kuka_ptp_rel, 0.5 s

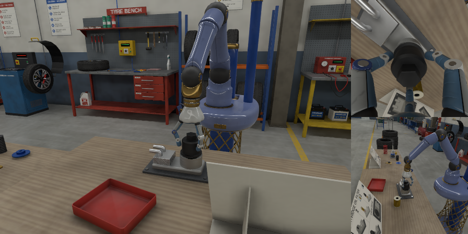R joints -3 33 -9 107 8 40 -118, 507 -28 121, 0 1 -100, -30 95 1, 76, tips 0 -47 146, 40 22 147, -39 23 146. Torso joints 593. Camera 1265 181 475, -90 -32 -30, -34 94 -1

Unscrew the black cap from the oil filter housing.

PTP_REL {A1 -12.66, A2 2.28, A3 -16.13, A4 -0.27, A5 12.91, A6 2.28, A7 52.06}
GRIP(78.3)
SET_thumb({thumb_x 0.0, thumb_y 1.1, thumb_z 0.0})
